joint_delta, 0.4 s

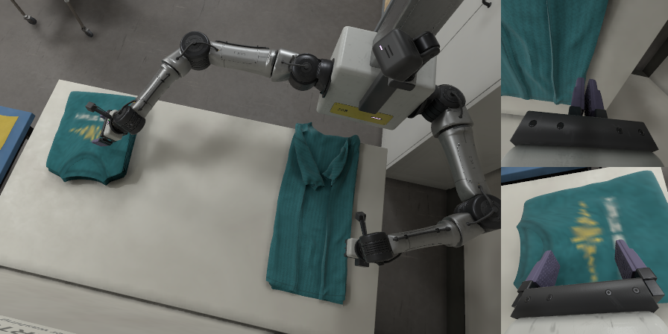R joints 70 93 -80 72 42 -62 -101, 364 -890 98, 11 -78 -61, -99 -14 0, 92. L joints 94 22 -92 87 94 -90 70, 563 61 102, 0 0 -100, -8 100 0, 6. Torso joints 173. Base. Camera 733 -280 1138, -33 -5 -94, -25 97 3

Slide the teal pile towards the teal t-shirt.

R499462510388517550438500 L500500500500500500499502
